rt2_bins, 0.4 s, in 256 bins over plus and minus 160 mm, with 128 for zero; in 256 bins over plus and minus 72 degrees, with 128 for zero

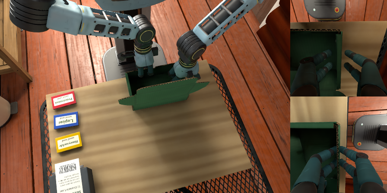R 346 -29 792, 13 0 -99, -99 1 -13, 0, tips 19 -5 130, 19 7 130, -19 6 130, -19 -6 130. L 416 109 794, 0 5 -100, 2 100 5, 29, tips 18 22 131, 19 -23 130, -19 -23 131, -19 22 130. Base. Camera 773 -133 1560, -39 10 -92, 24 97 0

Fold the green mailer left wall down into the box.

0 128 128 128 128 128 128 255 128 128 128 128 128 128 128 128 128 128 128 128 128 142 153 120 129 128 191 128 128 128 128 128 128 128 128 128 128 128 128 128 128 128
